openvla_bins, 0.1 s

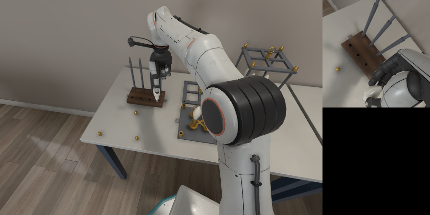R -23 -95 717, 4 94 35, -10 -35 93, 24, tips 22 41 176, 34 87 178, 9 86 178, -15 61 80, -31 59 73. Base. Head 27 49. Camera 1487, 0 -65 -76

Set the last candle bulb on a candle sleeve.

147 132 126 138 107 120 17 128 128 128 128 128 128 128 128 128 128 128 128 128 128 128 128 128 128 128 128
